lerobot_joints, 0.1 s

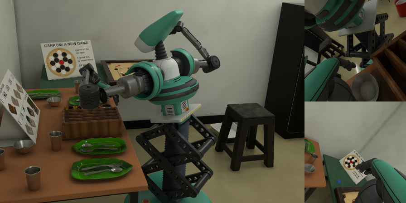R joints 136 116 -63 139 104 -72 20, 366 -335 355, 46 8 -88, 87 15 47, 96, tips 15 -12 123, 21 106 124, 4 106 125, -13 107 122, -28 104 102. L joints 89 73 -71 126 125 -90 -80, 334 188 95, -1 1 -100, 71 71 0, 96, tips 15 12 123, 24 -104 125, 6 -106 125, -10 -41 66, -21 -39 59. Torso joints 137. Base. Camera -770 1625 816, 46 -81 -36, -86 -50 4
{"right_j1.pos": 135.6, "right_j2.pos": 116.0, "right_j3.pos": -63.0, "right_j4.pos": 139.5, "right_j5.pos": 103.9, "right_j6.pos": -72.1, "right_j7.pos": 19.8, "right_grip.pos": 100, "right_thumb_x.pos": 15.0, "right_thumb_y.pos": -12.0, "right_thumb_z.pos": 123.1, "right_index_x.pos": 21.1, "right_index_y.pos": 105.7, "right_index_z.pos": 124.2, "right_middle_x.pos": 4.0, "right_middle_y.pos": 106.3, "right_middle_z.pos": 125.3, "right_ring_x.pos": -12.5, "right_ring_y.pos": 106.7, "right_ring_z.pos": 121.6, "right_little_x.pos": -28.1, "right_little_y.pos": 104.4, "right_little_z.pos": 102.2, "left_j1.pos": 89.4, "left_j2.pos": 72.7, "left_j3.pos": -71.0, "left_j4.pos": 126.3, "left_j5.pos": 124.9, "left_j6.pos": -90.4, "left_j7.pos": -80.1, "left_grip.pos": 100, "left_thumb_x.pos": 14.7, "left_thumb_y.pos": 12.1, "left_thumb_z.pos": 123.0, "left_index_x.pos": 24.2, "left_index_y.pos": -104.2, "left_index_z.pos": 124.9, "left_middle_x.pos": 5.8, "left_middle_y.pos": -105.8, "left_middle_z.pos": 125.3, "left_ring_x.pos": -9.6, "left_ring_y.pos": -40.6, "left_ring_z.pos": 66.2, "left_little_x.pos": -21.1, "left_little_y.pos": -38.8, "left_little_z.pos": 59.4, "t1.pos": 137.5, "forward.pos": 0.0, "left.pos": 0.0, "turn_left.pos": 0.0}

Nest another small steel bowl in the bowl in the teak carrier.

{"right_j1.pos": 135.6, "right_j2.pos": 116.0, "right_j3.pos": -63.0, "right_j4.pos": 139.5, "right_j5.pos": 103.9, "right_j6.pos": -72.2, "right_j7.pos": 19.8, "right_grip.pos": 100, "right_thumb_x.pos": 14.9, "right_thumb_y.pos": -12.0, "right_thumb_z.pos": 123.1, "right_index_x.pos": 21.1, "right_index_y.pos": 105.6, "right_index_z.pos": 124.3, "right_middle_x.pos": 3.9, "right_middle_y.pos": 106.3, "right_middle_z.pos": 125.3, "right_ring_x.pos": -12.6, "right_ring_y.pos": 106.7, "right_ring_z.pos": 121.6, "right_little_x.pos": -28.2, "right_little_y.pos": 104.3, "right_little_z.pos": 102.2, "left_j1.pos": 90.3, "left_j2.pos": 72.3, "left_j3.pos": -70.3, "left_j4.pos": 125.6, "left_j5.pos": 125.3, "left_j6.pos": -90.6, "left_j7.pos": -78.0, "left_grip.pos": 100, "left_thumb_x.pos": 14.8, "left_thumb_y.pos": 12.9, "left_thumb_z.pos": 123.3, "left_index_x.pos": 24.3, "left_index_y.pos": -105.9, "left_index_z.pos": 124.6, "left_middle_x.pos": 5.7, "left_middle_y.pos": -106.0, "left_middle_z.pos": 125.3, "left_ring_x.pos": -9.7, "left_ring_y.pos": -40.6, "left_ring_z.pos": 66.4, "left_little_x.pos": -20.9, "left_little_y.pos": -38.8, "left_little_z.pos": 59.5, "t1.pos": 137.5, "forward.pos": 0.0, "left.pos": 0.1, "turn_left.pos": 0.0}
